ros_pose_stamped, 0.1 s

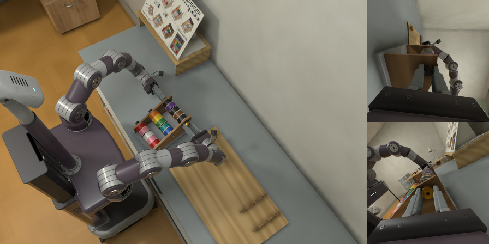R 505 -75 115, -12 99 0, 93 11 -36, 29. L 484 123 118, 11 -99 -1, -16 -3 99, 23. Base. Camera 86 -603 1548, 26 35 -90, 83 -55 2
right_pose: {position: {x: 0.5054, y: -0.0749, z: 0.1154}, orientation: {x: -0.558, y: -0.434, z: -0.366, w: 0.605}}
right_gripper: {position: 0.0291}
left_pose: {position: {x: 0.4843, y: 0.1226, z: 0.1180}, orientation: {x: 0.710, y: -0.019, z: 0.096, w: 0.697}}
left_gripper: {position: 0.0229}
base: {forward: 0.0000, left: 0.0000, turn_left: 0.000}

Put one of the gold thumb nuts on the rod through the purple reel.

right_pose: {position: {x: 0.5054, y: -0.0748, z: 0.1166}, orientation: {x: -0.653, y: -0.272, z: -0.194, w: 0.680}}
right_gripper: {position: 0.0000}
left_pose: {position: {x: 0.4842, y: 0.1230, z: 0.1180}, orientation: {x: 0.680, y: -0.205, z: 0.277, w: 0.647}}
left_gripper: {position: 0.0000}
base: {forward: 0.0001, left: 0.0000, turn_left: 0.000}
